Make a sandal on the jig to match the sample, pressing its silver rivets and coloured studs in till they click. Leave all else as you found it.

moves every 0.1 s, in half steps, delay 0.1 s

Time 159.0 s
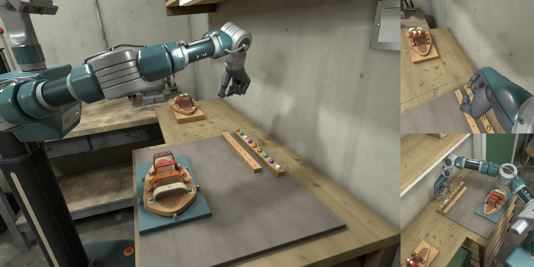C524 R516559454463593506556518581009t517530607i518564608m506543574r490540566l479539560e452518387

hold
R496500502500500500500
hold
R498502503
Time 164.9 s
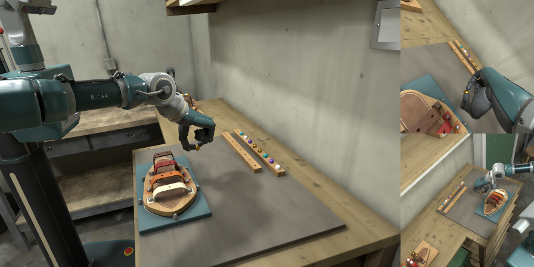C524 R489576397501600500580499560003t518533607i519557608m506545563r490543556l479541551e408518329

R444486411e409544463
R445490414
R456504429
R468520447
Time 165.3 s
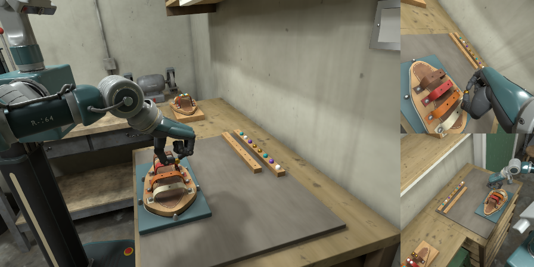C524 R477573377501600500580499560003t518533607i519557608m506545563r490543556l479541551e388528320

R483534472
R494536491
R497522501
R498506503
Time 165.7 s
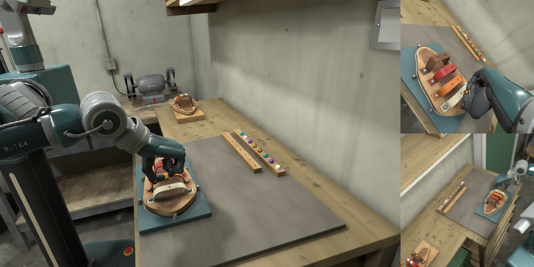C524 R473579369500600500580500560003t518533607i519557608m506545563r490543556l479541551e381534319

hold
hold
hold
R498502506
R499504509
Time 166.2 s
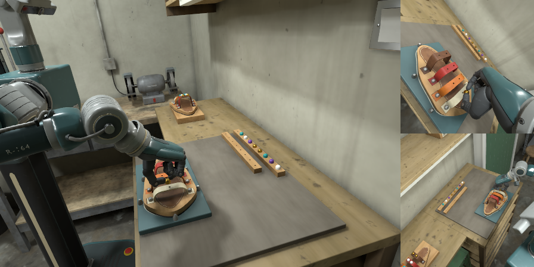C524 R473580369500600500580500560003t518533607i519557608m506545563r490543556l479541551e381534319

R498508506t500505497i501494498m500500499r500501499l500501500
R498508503
R499508502
R499508502
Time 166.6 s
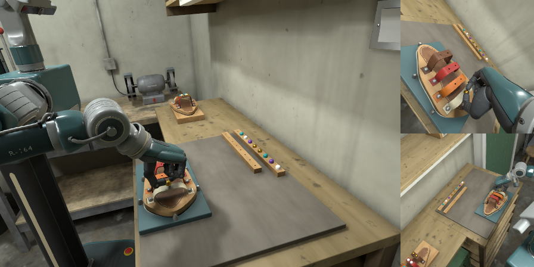C524 R473582370500600500580500560003t518533607i519557609m506545563r490543556l478542551e382534319

hold
hold
hold
R498500503t500503498i500497498
Rt501500500i500499500
